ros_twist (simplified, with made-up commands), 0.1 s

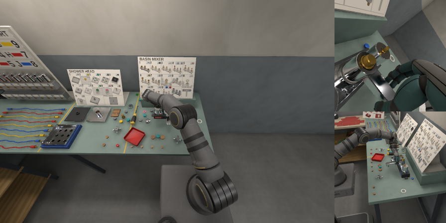R 523 152 896, -9 -8 -99, 7 -100 7, 36, tips 12 15 104, 20 64 106, 5 63 105. Base. Head 0 50. Camera 17 159 1527, 64 0 -77, 0 -100 0

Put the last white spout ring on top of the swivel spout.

twist: {linear: {x: 0.001, y: -0.001, z: 0.025}, angular: {x: 0.00, y: 0.00, z: 0.00}}
gripper: {position: 0.036}
thumb: {thumb_x: 0.000, thumb_y: 0.000, thumb_z: 0.000}
index: {index_x: 0.000, index_y: 0.000, index_z: 0.000}
middle: {middle_x: 0.000, middle_y: 0.000, middle_z: 0.000}
cmd_vel: {linear: {x: 0.000, y: 0.000}, angular: {z: 0.00}}
head: {pan: 0.00, tilt: 0.00}
